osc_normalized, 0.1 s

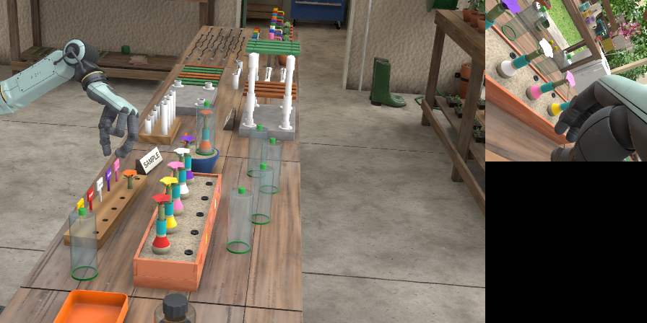R 600 -32 208, 3 -44 -90, 99 -10 9, 18, tips 19 37 149, 31 75 150, 8 75 150, -13 48 79. Base. Camera 1270 -1466 817, -22 90 -37, 97 25 5

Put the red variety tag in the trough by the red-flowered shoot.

[-0.102, -0.005, -0.092, -0.012, -0.001, 0.079, 0.71, -0.002, -0.021, 0.005, 0.000, 0.000, 0.000, 0.000, 0.000, 0.000, 0.000, 0.000, 0.000, 0.000, 0.000, 0.000]
